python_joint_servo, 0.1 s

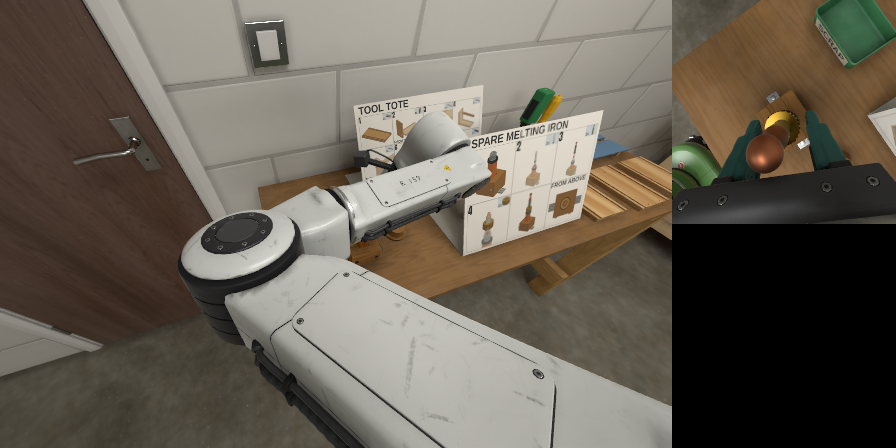R joints -37 78 102 120 120 105 -144, 814 -53 135, 20 36 -91, 87 -49 0, 47. Torso joints 441. Base. Head -25 50. Camera 512 163 557, 58 -27 -77, -42 -91 0
arm.servo_j([-0.640, 1.368, 1.780, 2.093, 2.096, 1.841, -2.516])
arm.gripper.move(0.047)
torso.move(0.441)
base.move(0.000, 0.000, 0.000)
head.move(-0.429, 0.874)

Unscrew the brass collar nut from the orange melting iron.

arm.servo_j([-0.726, 1.439, 1.877, 2.208, 2.212, 1.647, -2.177])
head.move(-0.431, 0.874)
